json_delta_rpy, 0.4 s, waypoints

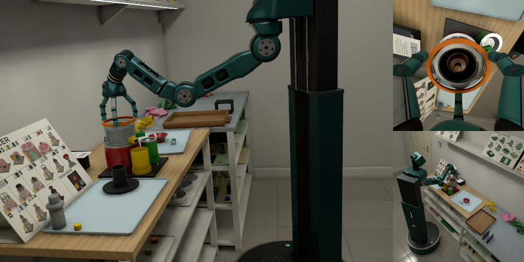R 637 -197 995, 0 0 -100, -76 65 0, 127, tips 0 -73 153, 61 35 153, -62 36 153. Base. Camera 659 1332 1320, -21 -94 -26, -97 24 -9

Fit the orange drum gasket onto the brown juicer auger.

{"arm": {"position": {"x": 0.2, "y": -0.2, "z": -5.2}, "grip": 0.76, "thumb": {"thumb_x": 0.0, "thumb_y": 8.7, "thumb_z": 1.3}, "index": {"index_x": -11.7, "index_y": -6.3, "index_z": 1.6}, "middle": {"middle_x": 11.7, "middle_y": -6.3, "middle_z": 1.9}}, "base": {"forward": -0.1, "left": 0.0, "turn_left": 0.0}}
